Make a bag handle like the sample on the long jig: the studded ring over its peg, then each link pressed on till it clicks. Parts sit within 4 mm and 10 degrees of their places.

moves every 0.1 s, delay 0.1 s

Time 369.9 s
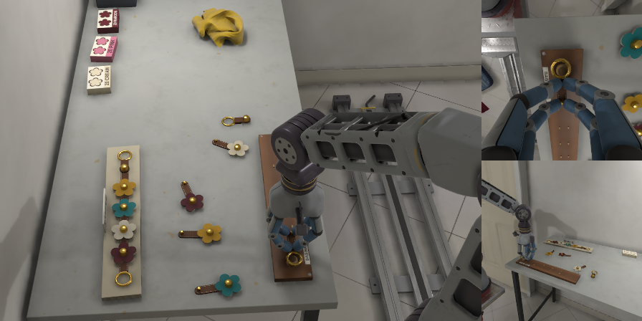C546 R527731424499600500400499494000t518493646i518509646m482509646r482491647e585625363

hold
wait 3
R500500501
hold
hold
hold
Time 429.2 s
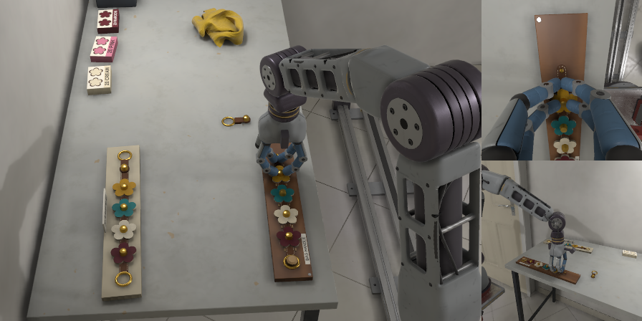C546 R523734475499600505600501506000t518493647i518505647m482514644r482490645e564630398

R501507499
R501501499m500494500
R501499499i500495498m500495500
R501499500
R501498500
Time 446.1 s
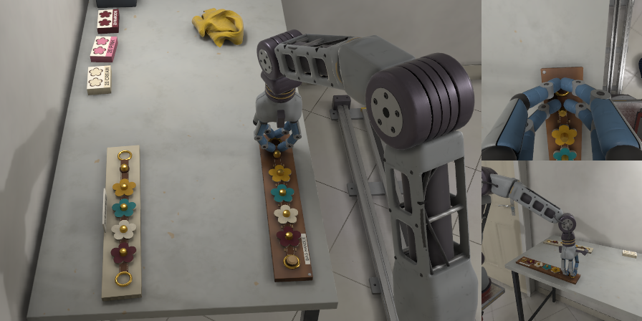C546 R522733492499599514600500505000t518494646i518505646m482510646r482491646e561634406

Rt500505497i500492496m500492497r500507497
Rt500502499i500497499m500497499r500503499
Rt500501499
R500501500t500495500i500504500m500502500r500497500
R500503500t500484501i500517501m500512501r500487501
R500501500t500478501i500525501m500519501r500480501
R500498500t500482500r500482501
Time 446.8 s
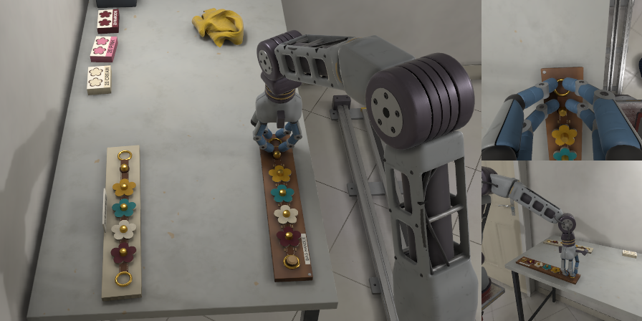C546 R522734492499599514600500505014t518483647i518513647m482516646r482485646e561634406

R500491500
R500485500
R500473501
R500465501t500501500i500500499
R500458500
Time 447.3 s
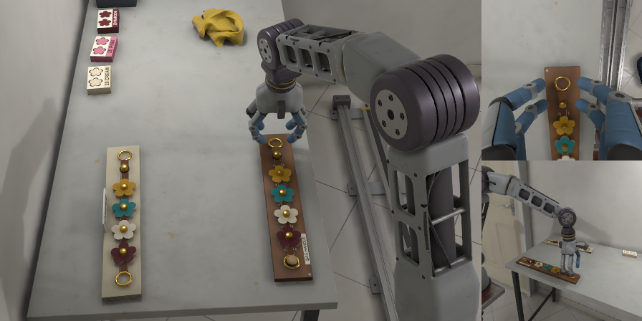C546 R522725492499599514600500505045t518469646i518530647m482529647r482470647e562633404

R500458500
R500466500
R500478501
R500489500
hold
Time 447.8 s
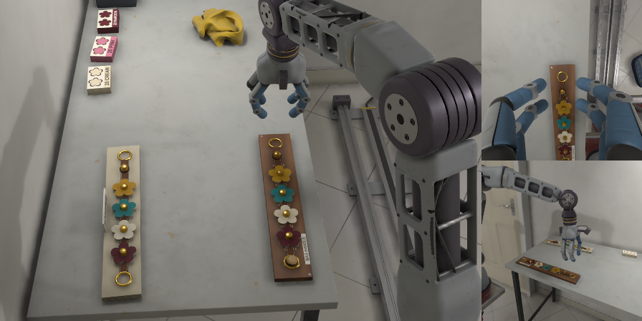C546 R522709492499599514600500505043t518470646i518530646m482530647r482470647e564631400

hold
hold
hold
hold
hold
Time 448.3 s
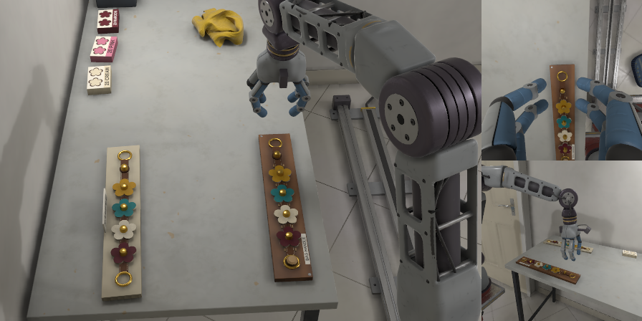C546 R522708492499599514600500505043t518470646i518530646m482530647r482470647e565631400

hold
hold
hold
hold
hold
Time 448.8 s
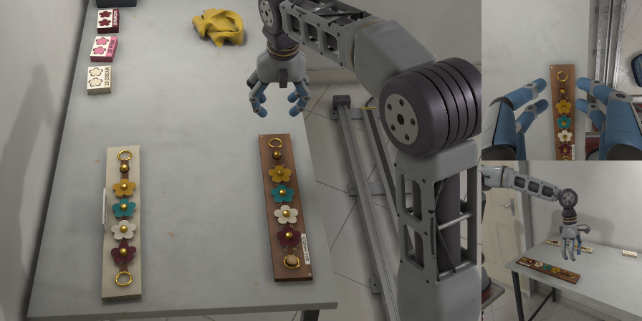C546 R522708492499599514600500505043t518470646i518530646m482530647r482470647e565631400

done
